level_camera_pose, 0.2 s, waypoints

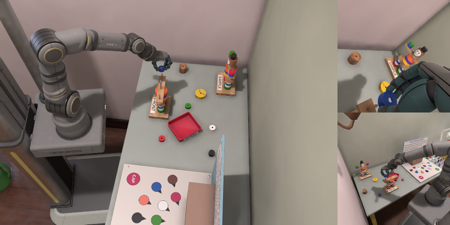R -39 991 907, 0 100 0, 92 0 39, 22, tips 13 21 105, 18 56 105, 3 56 106. Base. Camera 1961, -1 83 56, 100 1 0
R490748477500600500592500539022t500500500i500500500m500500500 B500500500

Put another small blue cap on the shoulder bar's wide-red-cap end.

R490748477500600500592500539007t500508499i500496499m500497499
